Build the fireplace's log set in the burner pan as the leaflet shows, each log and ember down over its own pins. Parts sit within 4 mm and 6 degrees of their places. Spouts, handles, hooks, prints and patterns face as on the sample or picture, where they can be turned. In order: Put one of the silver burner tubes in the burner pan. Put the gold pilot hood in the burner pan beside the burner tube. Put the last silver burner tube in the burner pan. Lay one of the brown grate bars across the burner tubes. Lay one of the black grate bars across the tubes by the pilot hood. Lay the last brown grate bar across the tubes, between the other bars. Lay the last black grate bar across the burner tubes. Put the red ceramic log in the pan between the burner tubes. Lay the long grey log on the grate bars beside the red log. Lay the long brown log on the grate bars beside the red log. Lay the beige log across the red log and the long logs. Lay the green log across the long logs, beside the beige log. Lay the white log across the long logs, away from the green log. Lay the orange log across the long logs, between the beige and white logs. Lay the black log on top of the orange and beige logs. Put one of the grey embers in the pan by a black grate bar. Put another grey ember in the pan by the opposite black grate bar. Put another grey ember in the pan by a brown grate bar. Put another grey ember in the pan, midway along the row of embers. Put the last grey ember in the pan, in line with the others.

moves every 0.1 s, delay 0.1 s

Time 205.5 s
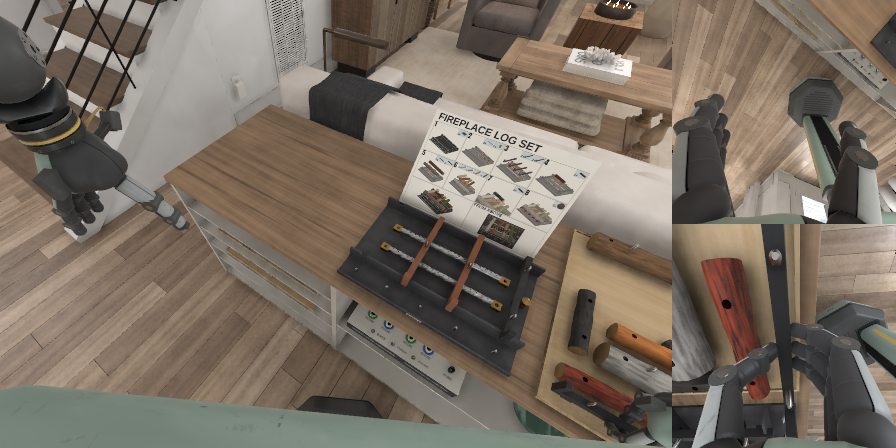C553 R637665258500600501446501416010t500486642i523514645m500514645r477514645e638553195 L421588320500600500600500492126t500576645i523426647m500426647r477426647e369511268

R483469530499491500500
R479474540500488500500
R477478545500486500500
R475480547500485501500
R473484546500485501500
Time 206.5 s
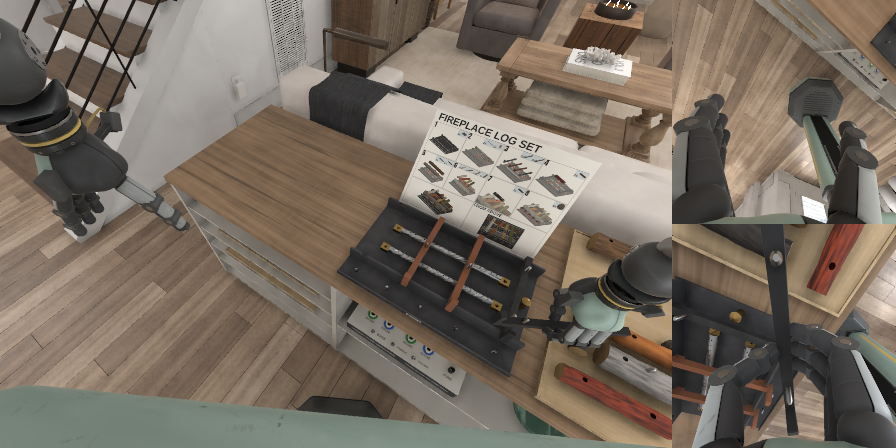C553 R607650305500600499498499400010t500486642i523514645m500514645r477514645e645554244 L421588319500600500600500492126t500576645i523426647m500426647r477426647e369511268

R459497538500484500500e485497561
R459497538501484500500e481499558
R458498538500484500500e476495557 Le501500501
R459498539500485500500e472490555
R460497539501485500500e469494550
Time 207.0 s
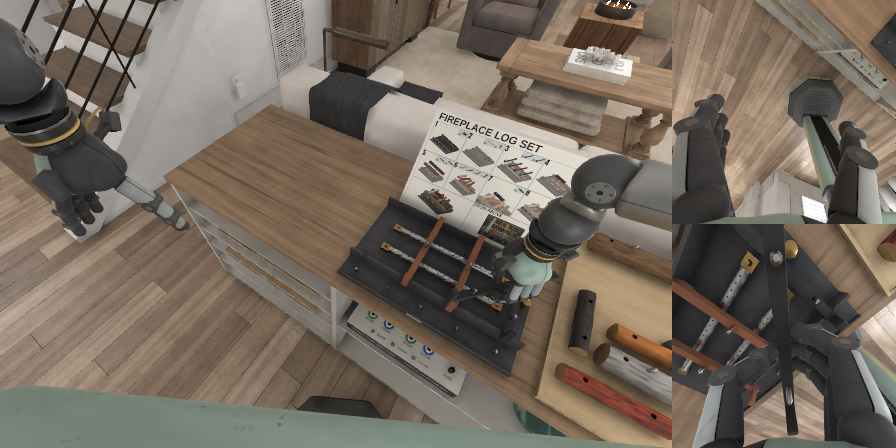C553 R585650326501600499527499404010t500486642i523514645m500514645r477514645e634552275 L421588319500600500600500492126t500576645i523426647m500426647r477426647e369511267

R460497538500484500500e466496547
R460498537500484500500e464495545
R459498538501484500500e458491543 Le502499502
R460497538500484500500e457490539
R460497538500484500500e453495536
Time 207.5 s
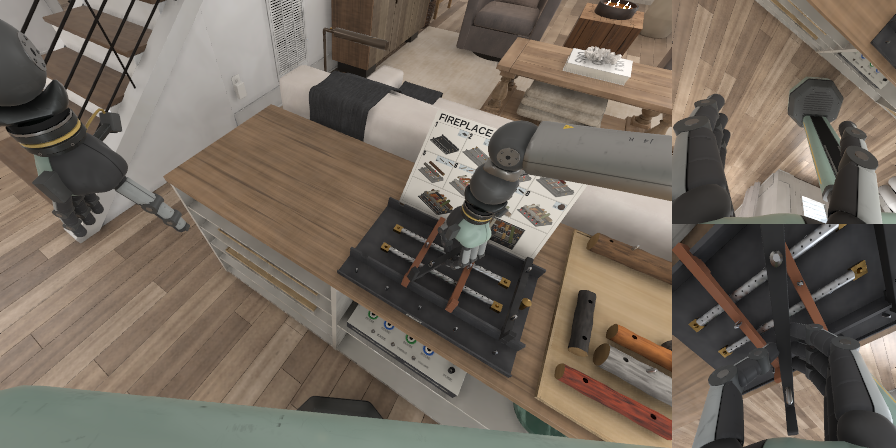C553 R566650345501600498552498415010t500486642i523513645m500514645r477514645e613548299 L421588319500600500600500492126t500576645i523426647m500426647r477426647e369511267

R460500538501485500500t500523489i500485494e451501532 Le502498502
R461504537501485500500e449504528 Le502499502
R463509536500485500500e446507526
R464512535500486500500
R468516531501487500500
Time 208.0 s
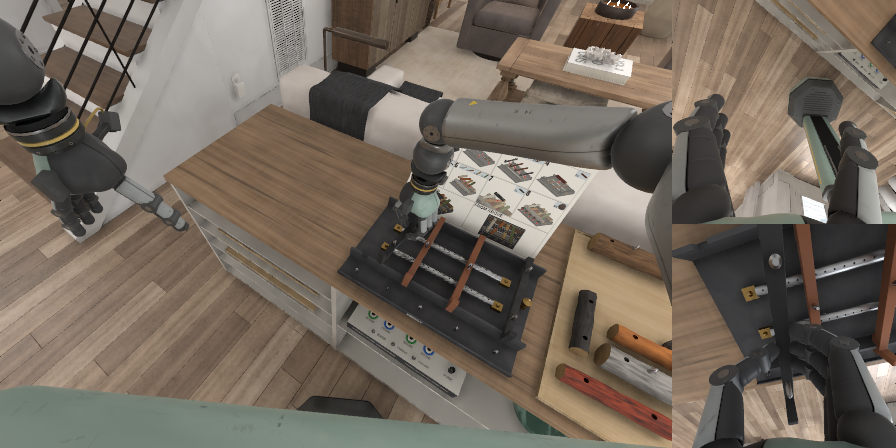C553 R543655368502600498576497435010t500486643i523513646m500514646r477511644e585551313 L422588319500600500600500492126t500576645i523426647m500426647r477426647e370511267

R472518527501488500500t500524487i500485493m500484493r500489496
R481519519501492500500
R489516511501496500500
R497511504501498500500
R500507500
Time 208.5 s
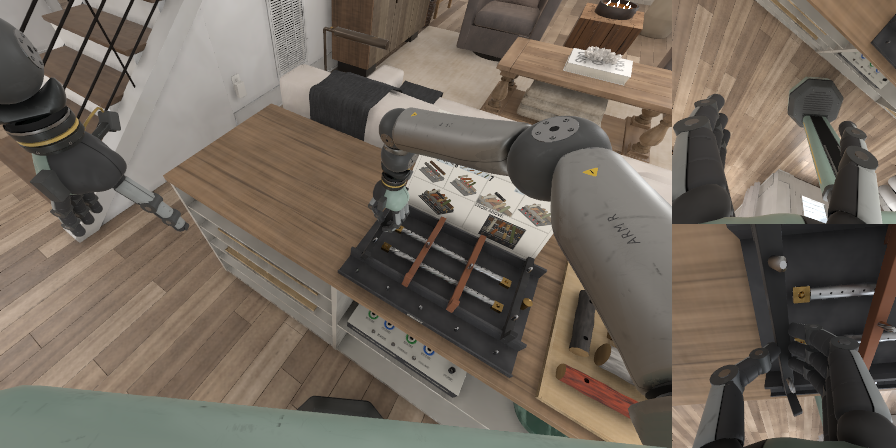C553 R535665375502600498583497444004t500489642i523512645m500511645r477510645e565559317 L422588319500600500600500492126t500576645i523426647m500426647r477426647e370511267

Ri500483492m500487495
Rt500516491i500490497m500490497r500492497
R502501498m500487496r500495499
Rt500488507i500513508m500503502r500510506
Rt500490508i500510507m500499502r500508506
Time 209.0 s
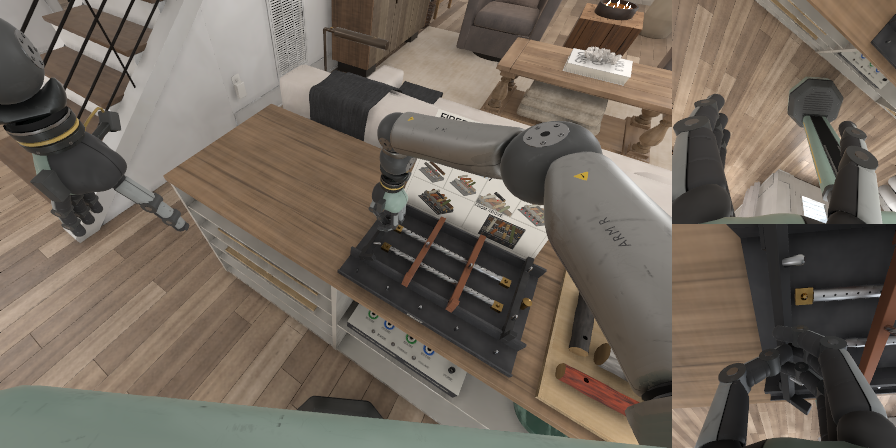C553 R535665376502600499583498444000t500497640i523503644m500511646r477503644e565560317 L422588319500600500600500492126t500576645i523426647m500426647r477426647e370511267

Rt500492507i500505505m500497501r500504505
Rt500499503i500498501m500496500
Rt500495501i500505500m500501500r500505500
R501496499t500492500i500509500m500506500r500509500
R501493499t500488500i500513500m500510500r500513500
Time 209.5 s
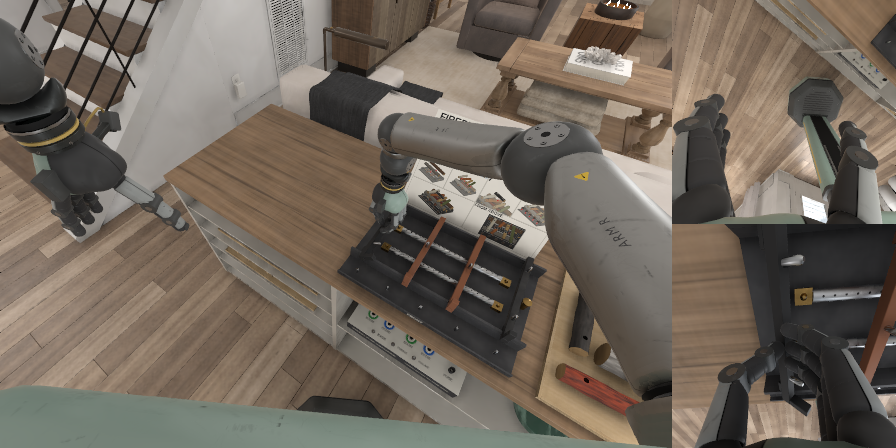C553 R535665376502600499583498444005t500489645i523509646m500511647r477509646e565560317 L422588319500600500600500492126t500576645i523426647m500426647r477426647e370511267

R501490498t500491500
R501490498
R501491499m500502500r500502500
R501493498
R501495498
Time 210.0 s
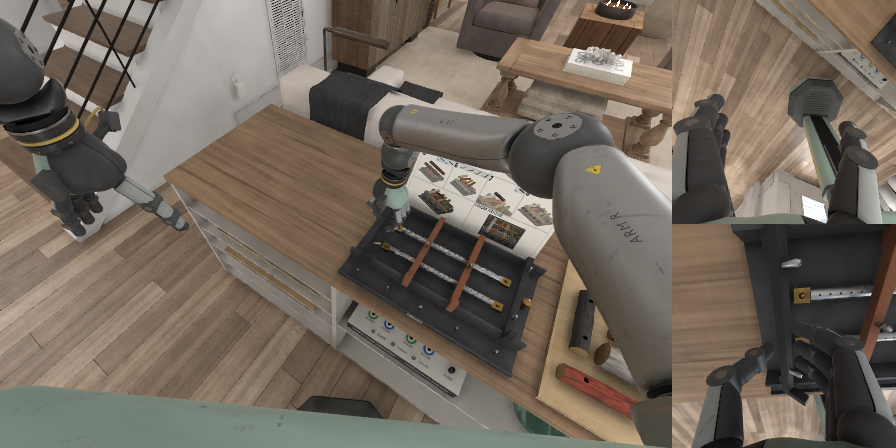C553 R535660376502600499583498444021t500480645i523519646m500519647r477518647e567557317 L422588319500600500600500492126t500576645i523426647m500426647r477426647e370511267

hold
hold
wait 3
R502499498
hold
R502499498
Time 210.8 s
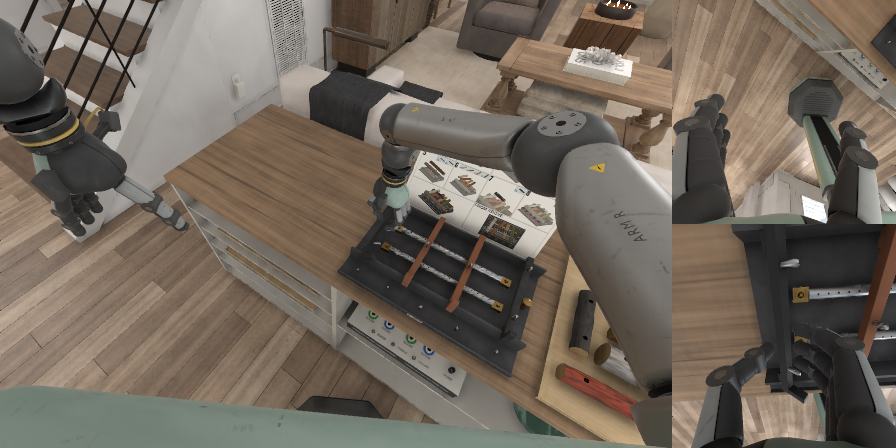C553 R536660376502600499583498444021t500480645i523519646m500519647r477518647e567556317 L422588319500600500600500492126t500576645i523426647m500426647r477426647e370511267

hold
hold
R500499498500502500500
R499498496499506499500
R497498494498511498500
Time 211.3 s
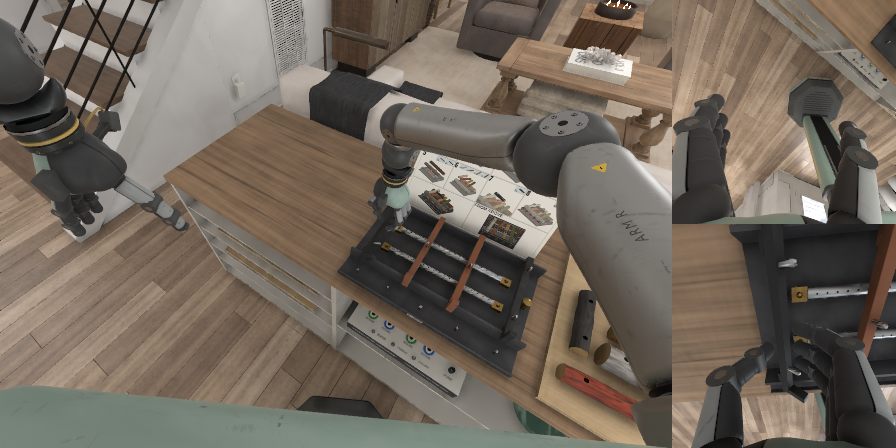C553 R535660375503600498579496439021t500480645i523519646m500519647r477518647e567556317 L422588319500600500600500492126t500576645i523426647m500426647r477426647e370511267

R496497493497516497500
R494497490496523497500
R493497488495527496500
R493497487494530496500e473505499
R493496488494531497500e473502500
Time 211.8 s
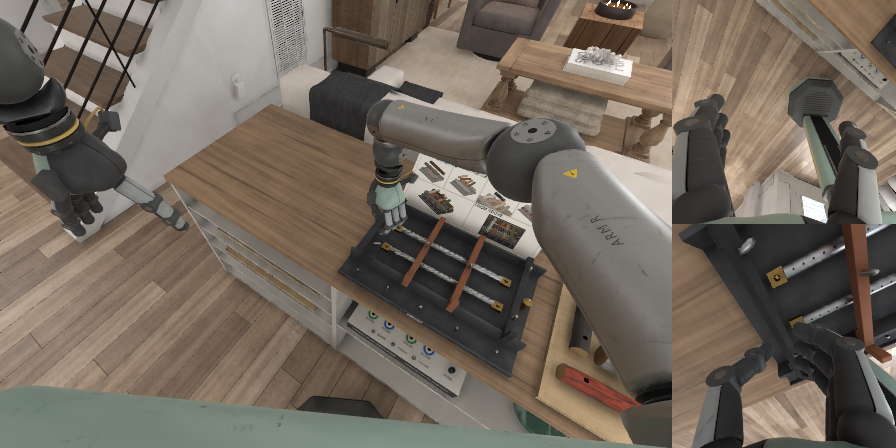C553 R531659370506599487542485410021t500480645i523519646m500519647r477518647e558559317 L422588319500600500600500492126t500576645i523426647m500426647r477426647e370511267

R494496488493531498500e476502498
R493497487492531499500e479501498
R493497487492532499500e487500499
R494497487493532500500e500501500
R495497486493532501500e511501501
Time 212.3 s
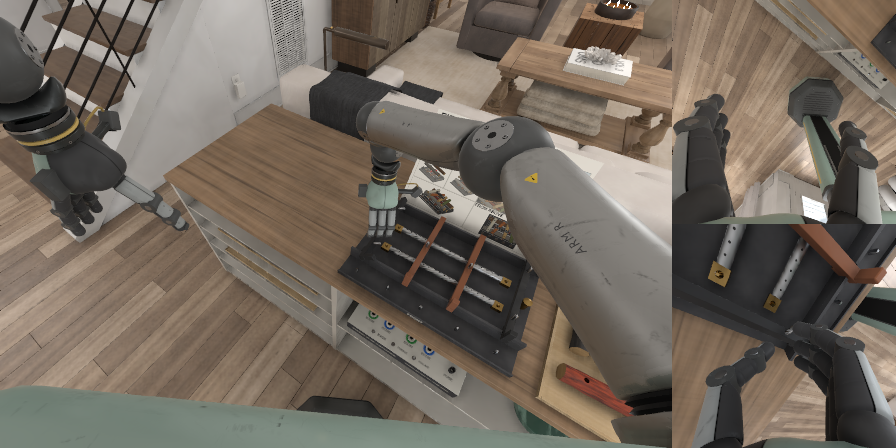C553 R527657364495596473485472405021t500480645i523519646m500519647r477518647e552558317 L422588319500600500600500492126t500576645i523426647m500426647r477426647e370511267

R497497487493532503500e520502501
R498498489493531504500e528502501
R501498492493532504500e534504500
R504498496493532505500
R508497500494532506500
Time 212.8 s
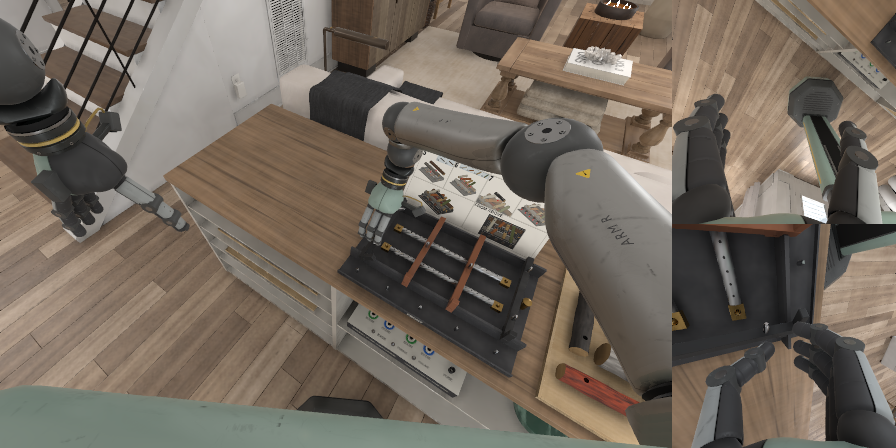C553 R526656361471591471437458434021t500480645i523519646m500519647r477518647e569560316 L422588319500600500600500492126t500576645i523426647m500426647r477426647e370511267

R512498502495531506500
R513498504496531506500
R514498505497532507500
R514498505498531508500
R514499505498532508500
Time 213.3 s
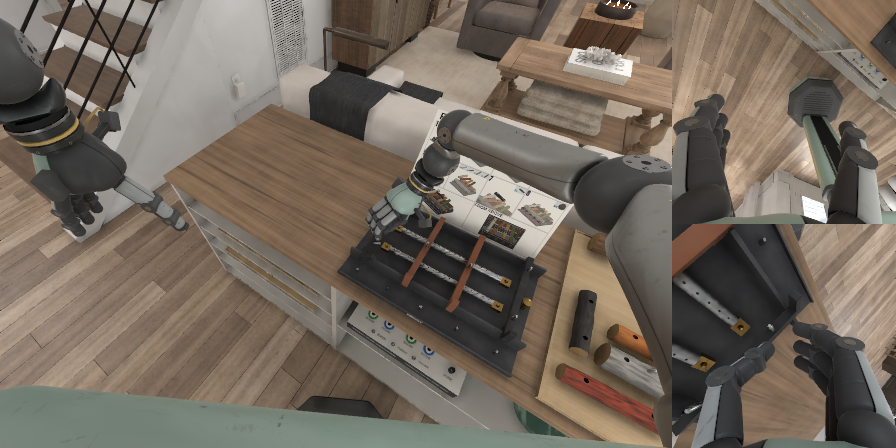C553 R532656363449585487418448477021t500480645i523519646m500519647r477518647e596569307 L422588319500600500600500492126t500576645i523426647m500426647r477426647e369511267

R513499505499532508500
R514500505500532508500
R513500504501531508500
R511501504502529507500
R510501504503527506500
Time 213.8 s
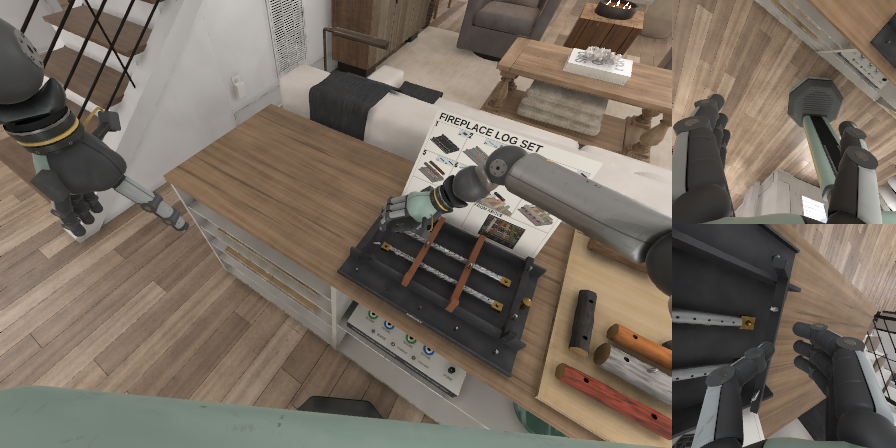C553 R538656368440577521426437523021t500480645i523519646m500519647r477518647e616581289 L421588319500600500600500492126t500576645i523426647m500426647r477426647e369511267

R509502503503523505500
R506503501502517504500
R503503501502510503500
R502502501501505502500
hold
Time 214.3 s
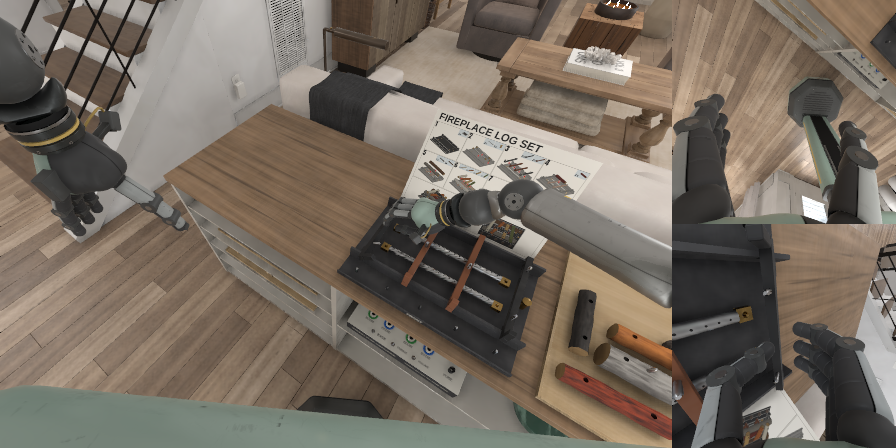C553 R541658369444573539439431540021t500480645i523519646m500519647r477518647e622587280 L421588319500600500600500492126t500576645i523426647m500426647r477426647e369511267

R500500499
hold
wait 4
R499499499
hold
hold
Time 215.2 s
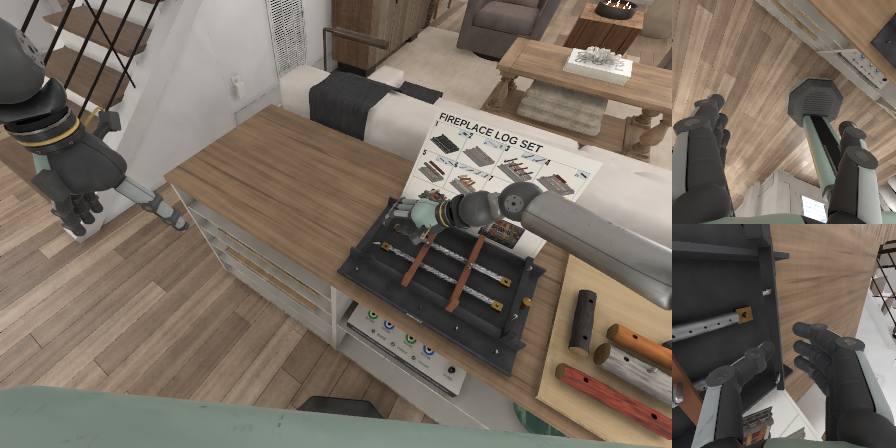C553 R540658369443573539440431540021t500480645i523519646m500519647r477518647e622587280 L422588319500600500600500492126t500576645i523426647m500426647r477426647e369511267

hold
R500504500499500499500
R500509501
R498515502499500499500
R497519502
R494517503
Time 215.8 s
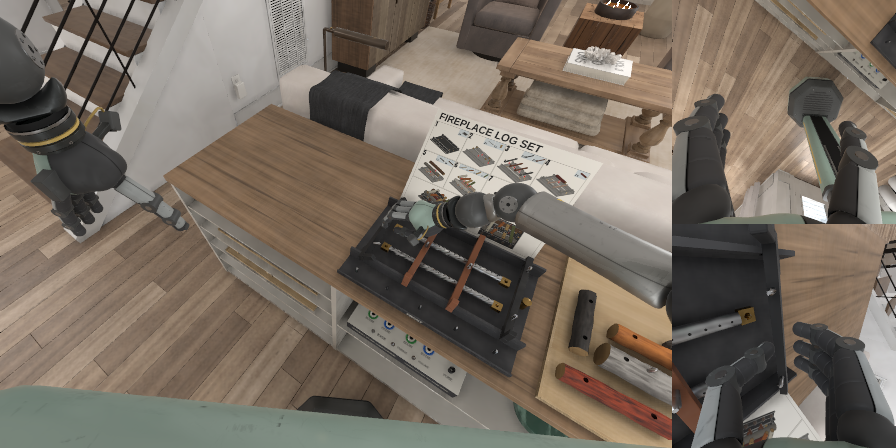C553 R540664370444574538439433541021t500480645i523519646m500519647r477518647e619589281 L422588319500600500600500492126t500576645i523426647m500426647r477426647e369511267

R492513504
R491511505
R492510505
R493508504
R496505502
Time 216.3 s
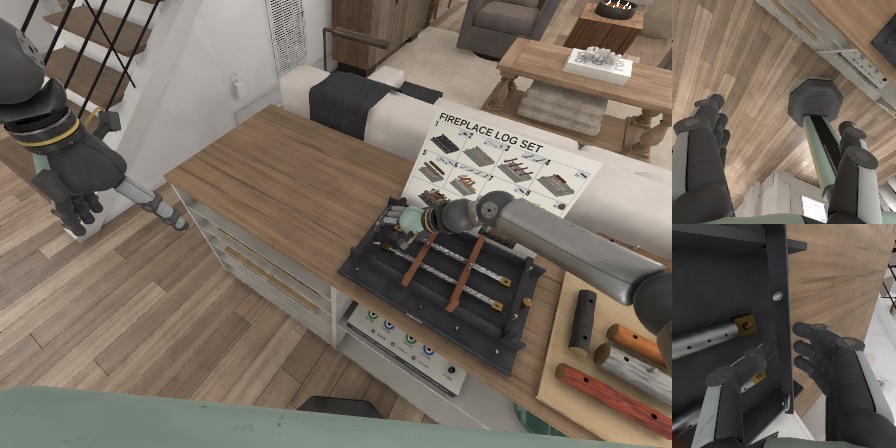C553 R535671373444574538439433541021t500480645i523519646m500519647r477518647e613593285 L422588319500600500600500492126t500576645i523426647m500426647r477426647e370511267

R498502501
hold
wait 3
Rt500502500i500499500m500498500r500498500
Rt500505500i500495500m500495500r500495500
Rt500505500r500495500
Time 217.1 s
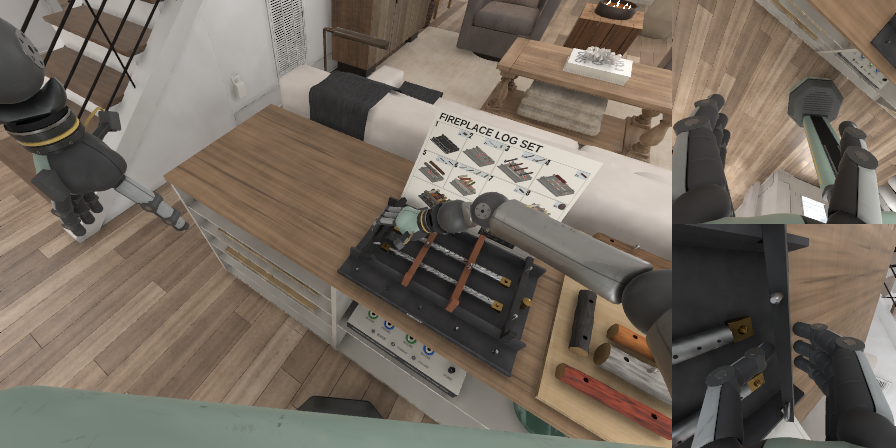C553 R535672374445574538439433541020t500481645i523518646m500518647r477518647e612593285 L422588319500600500600500492126t500576645i523426647m500426647r477426647e369511267

Rt500505500i500495500m500495500r500495500
Rt500501500i500499500m500499500r500499500
Rt500511496i500495498m500494498r500494498
Rt500522489i500489495m500488495r500488495
Rt500530482i500484493m500483492r500483492
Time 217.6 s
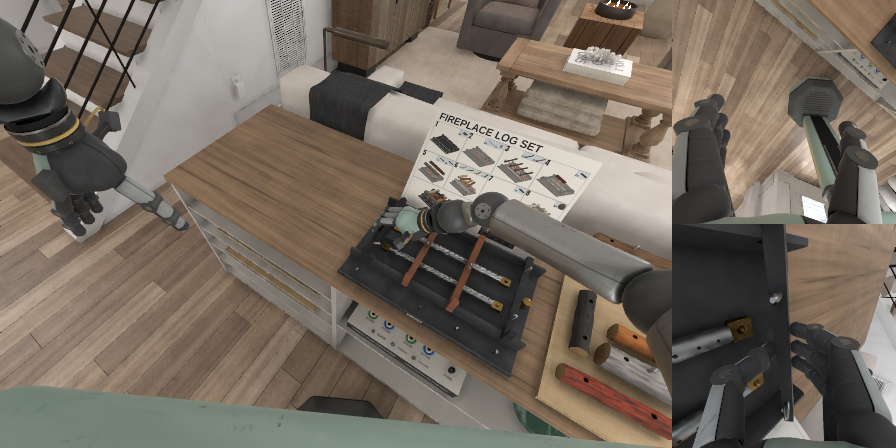C553 R535672374445574538439433541011t500486644i523514646m500514647r477514647e612593285 L422588319500600500600500492126t500576645i523426647m500426647r477426647e370511267

Rt500528484m500484493
Rt500528484i500484493m500483493r500483492
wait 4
R501497499
hold
hold
R500494499
R501490499
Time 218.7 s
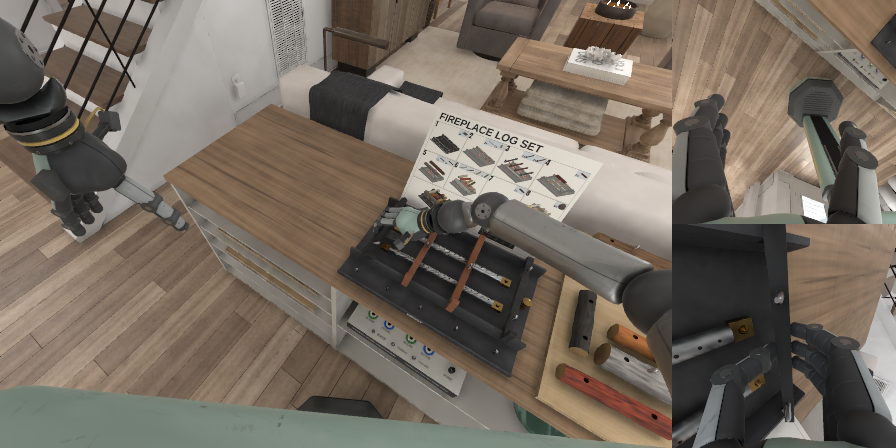C553 R535671373445574538439433541010t500486644i523514646m500514646r477514646e613593285 L422588319500600500600500492126t500576645i523426647m500426647r477426647e369511267

R502485499499500498500
R504483498497500496500
R506481496495500494500
R509484495494500491500
R511488495492500488500
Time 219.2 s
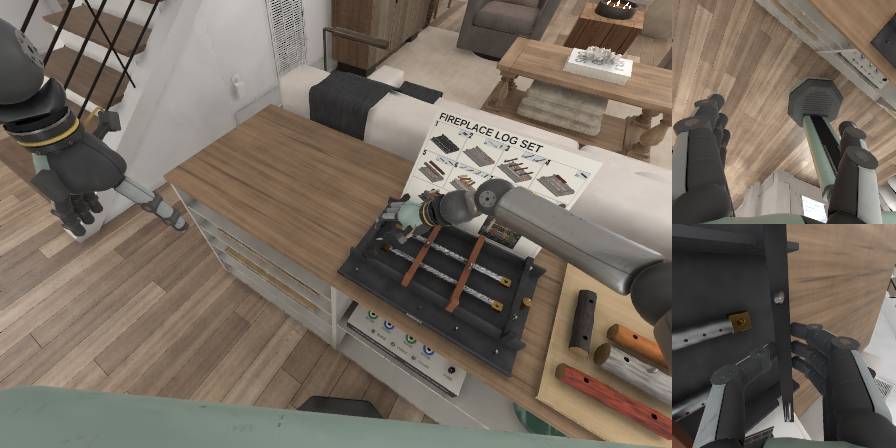C553 R538664373452581533433442545010t500486644i523514646m500514646r477514646e613587288 L421588319500600500600500492126t500576645i523426647m500426647r477426647e369511267

R511494495490500486500e485481523
R507495497490500484500e477481528
R502497499490500484500e469483531
R496498501490500484500
R491498503490500484500
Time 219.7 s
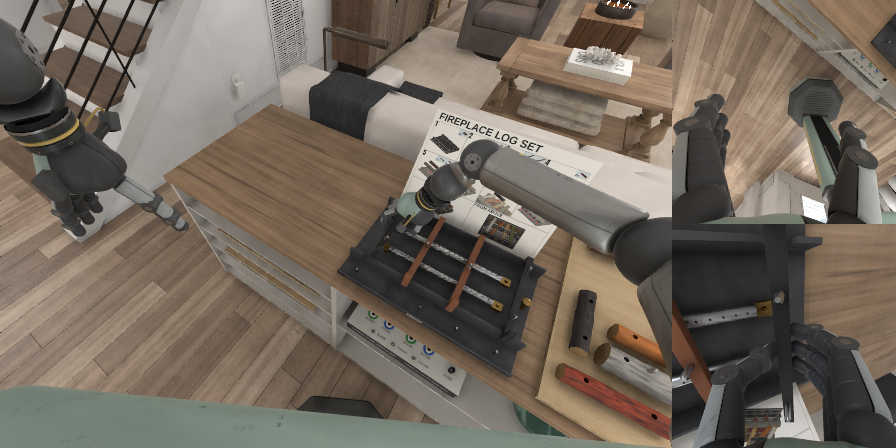C553 R541663371474595518421469553010t500486644i523514646m500514646r477514646e601578302 L421587319500600500600500492126t500576645i523426647m500426647r477426647e369511267

R487499505490500485500
R485500505491500486500
R488502503494500489500
R491502502496500492500
R497501500497500496500
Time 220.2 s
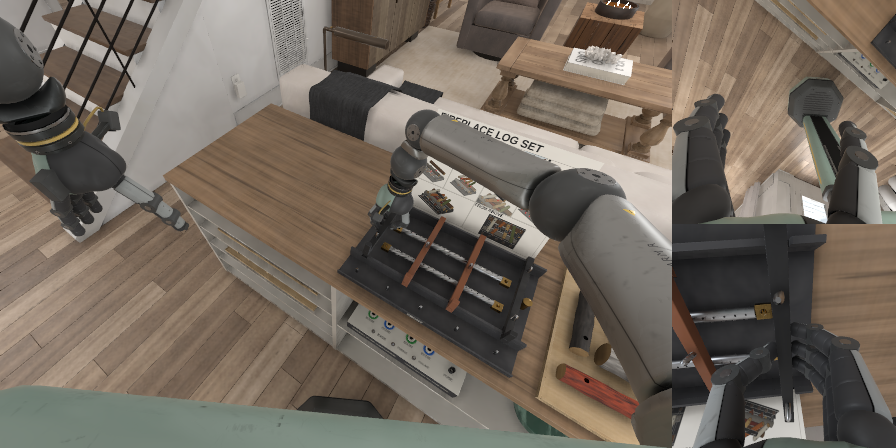C553 R536664374498600503417497556010t500486644i523514646m500514646r477514646e574573313 L422588319500600500600500492126t500576645i523426647m500426647r477426647e370511266

R499500499499500498500t500527485i500483493
hold
R500499498
hold
hold
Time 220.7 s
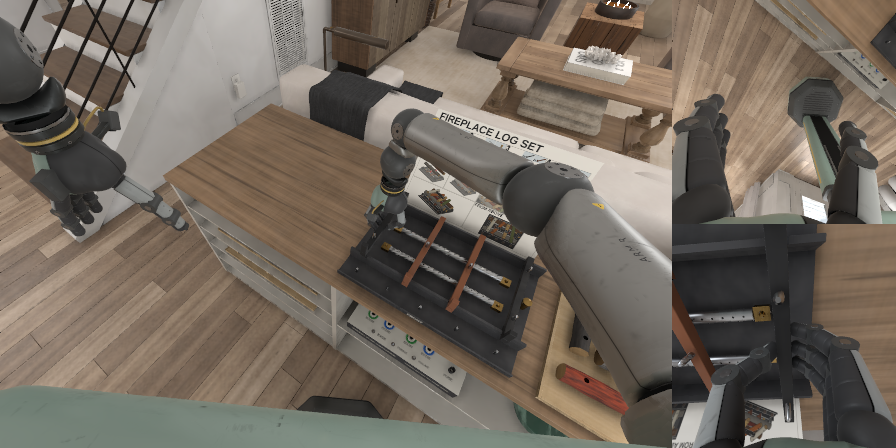C553 R535665374501600501417500556010t500486644i523514646m500514646r477514646e571573314 L422587319500600500600500492126t500576645i523426647m500426647r477426647e370511267

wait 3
R502498498
hold
R501498498
hold
hold
R501498499
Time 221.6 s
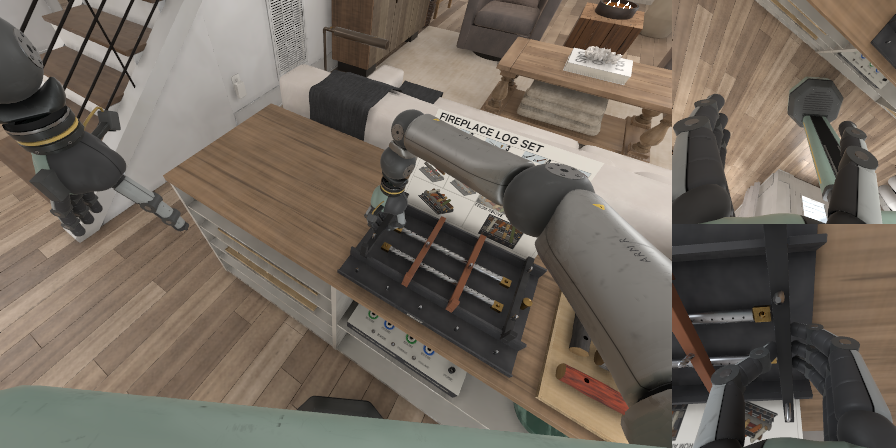C553 R535666374501600501417500556010t500486644i523514646m500514646r477514646e571573314 L422587319500600500600500492126t500576645i523426647m500426647r477426647e370511267

R500500499
R500502498499500500500
R500503498
R500504498t500526486m500482492
R500506498500499500500
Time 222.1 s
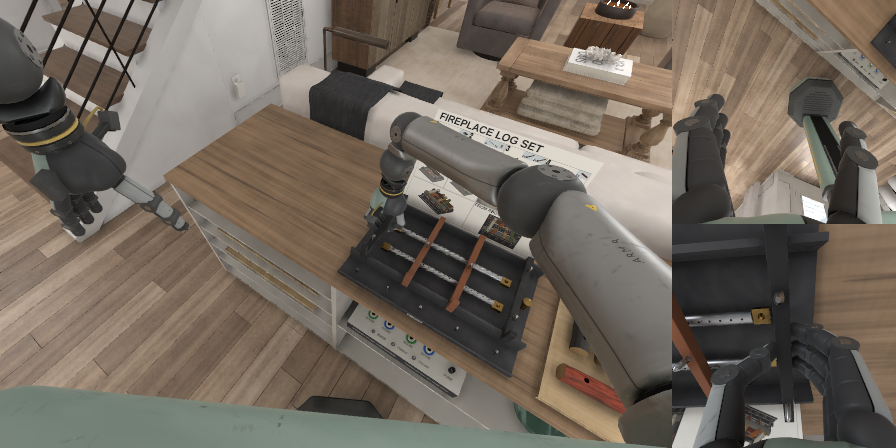C553 R534669374501600500417501555010t500486644i523514646m500514646r477514646e569574314 L422587319500600500600500492126t500576645i523426647m500426647r477426647e370511267

R501507499
R501506499
R501504498
R501502498
hold
